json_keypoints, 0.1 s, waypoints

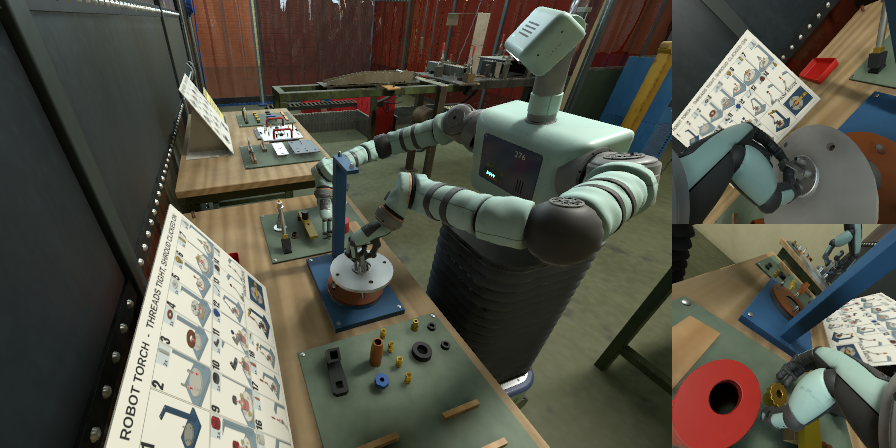R 519 -261 23, 0 0 -100, 33 94 0, 37, tips 13 14 104, 20 64 105, 5 64 105. L 534 53 148, 0 1 -100, -100 -1 0, 2, tips 14 -28 91, 15 -46 92, 5 -38 53. Base. Camera 781 569 624, -28 -79 -55, -95 32 1
{"right": {"points": [518.9, -260.4, 143.4, 509.6, -287.7, 23.5, 528.4, -233.8, 23.3], "thumb": [12.7, 14.4, 104.3], "index": [19.7, 64.1, 105.4], "middle": [5.4, 63.9, 105.2]}, "left": {"points": [534.1, 52.1, 268.4, 523.7, 52.7, 148.4, 545.2, 53.0, 148.4], "thumb": [14.5, -27.6, 90.6], "index": [15.5, -45.8, 92.2], "middle": [5.4, -37.6, 52.5]}, "base": [0.0, 0.0, 0.000]}

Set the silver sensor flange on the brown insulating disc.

{"right": {"points": [519.2, -261.0, 144.2, 509.8, -287.3, 24.1, 528.6, -233.6, 24.3], "thumb": [12.8, 15.2, 104.6], "index": [19.6, 63.2, 105.5], "middle": [5.4, 63.7, 105.3]}, "left": {"points": [522.4, 8.1, 269.3, 512.9, 8.7, 149.2, 532.9, 8.9, 149.3], "thumb": [15.8, -37.7, 85.3], "index": [17.9, -35.6, 85.7], "middle": [5.4, -37.1, 53.2]}, "base": [0.2, -0.7, -0.001]}
